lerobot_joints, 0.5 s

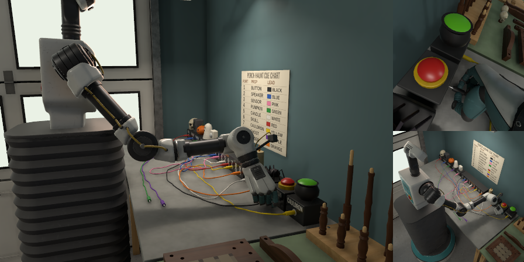R joints 34 14 62 -12 -78 91, 580 -422 11, 28 21 -94, 1 -98 -21, 1, tips 18 35 105, 19 58 107, 7 45 63, -10 43 56, -22 41 51. Torso joints 327. Base. Camera 117 -1198 419, 28 94 -19, 96 -29 -2
{"j1.pos": 33.9, "j2.pos": 13.9, "j3.pos": 62.4, "j4.pos": -12.2, "j5.pos": -77.6, "j6.pos": 91.5, "grip.pos": 1, "thumb_x.pos": 17.8, "thumb_y.pos": 35.3, "thumb_z.pos": 105.1, "index_x.pos": 18.8, "index_y.pos": 57.6, "index_z.pos": 106.9, "middle_x.pos": 6.7, "middle_y.pos": 44.7, "middle_z.pos": 62.9, "ring_x.pos": -10.2, "ring_y.pos": 42.8, "ring_z.pos": 56.1, "little_x.pos": -21.6, "little_y.pos": 41.4, "little_z.pos": 51.2, "t1.pos": 327.0, "forward.pos": 0.0, "left.pos": 0.0, "turn_left.pos": 0.0}

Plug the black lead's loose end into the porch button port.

{"j1.pos": 34.7, "j2.pos": 13.7, "j3.pos": 61.1, "j4.pos": -12.5, "j5.pos": -77.0, "j6.pos": 91.5, "grip.pos": 0, "thumb_x.pos": 19.3, "thumb_y.pos": 43.4, "thumb_z.pos": 102.0, "index_x.pos": 19.8, "index_y.pos": 50.5, "index_z.pos": 103.9, "middle_x.pos": 6.7, "middle_y.pos": 44.8, "middle_z.pos": 62.9, "ring_x.pos": -10.5, "ring_y.pos": 42.2, "ring_z.pos": 56.3, "little_x.pos": -21.2, "little_y.pos": 41.4, "little_z.pos": 51.3, "t1.pos": 327.0, "forward.pos": 0.0, "left.pos": 0.0, "turn_left.pos": 0.0}
